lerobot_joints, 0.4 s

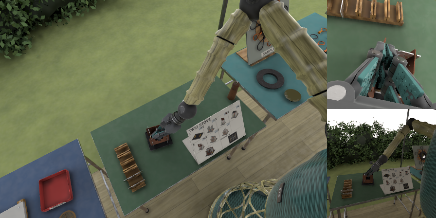R joints 113 38 32 120 10 22 99, 709 -104 116, 50 47 -73, 68 -73 0, 1. Torso joints 632. Base. Camera 438 225 1042, 29 -44 -85, -89 -44 -7
{"j1.pos": 113.3, "j2.pos": 37.5, "j3.pos": 32.4, "j4.pos": 120.1, "j5.pos": 10.2, "j6.pos": 21.6, "j7.pos": 98.8, "grip.pos": 1, "t1.pos": 632.2, "forward.pos": 0.0, "left.pos": 0.0, "turn_left.pos": 0.0}

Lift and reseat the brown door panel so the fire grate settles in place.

{"j1.pos": 114.5, "j2.pos": 37.3, "j3.pos": 32.0, "j4.pos": 120.6, "j5.pos": 10.9, "j6.pos": 21.5, "j7.pos": 98.7, "grip.pos": 0, "t1.pos": 632.3, "forward.pos": 0.0, "left.pos": 0.0, "turn_left.pos": 0.0}
